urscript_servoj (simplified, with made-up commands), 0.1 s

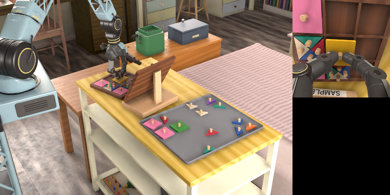R joints -40 45 -7 110 5 22 7, 577 350 64, 7 -2 -100, 90 42 6, 5, tips 0 -17 176, 30 126 156, 0 11 179, -30 126 156. Torso joints 575. Base. Camera -34 -1352 983, 35 79 -51, 90 -43 -4
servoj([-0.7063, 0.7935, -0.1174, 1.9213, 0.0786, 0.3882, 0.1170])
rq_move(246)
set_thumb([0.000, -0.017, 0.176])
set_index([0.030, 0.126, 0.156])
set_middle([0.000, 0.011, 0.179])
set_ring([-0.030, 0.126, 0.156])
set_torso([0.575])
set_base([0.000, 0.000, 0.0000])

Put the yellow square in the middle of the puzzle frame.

servoj([-0.7531, 0.8056, -0.1530, 1.9383, 0.0644, 0.3391, 0.1471])
rq_move(255)
set_thumb([0.000, -0.010, 0.173])
set_index([0.030, 0.128, 0.154])
set_middle([0.000, 0.000, 0.174])
set_ring([-0.030, 0.128, 0.153])
set_base([0.000, 0.000, -0.0001])
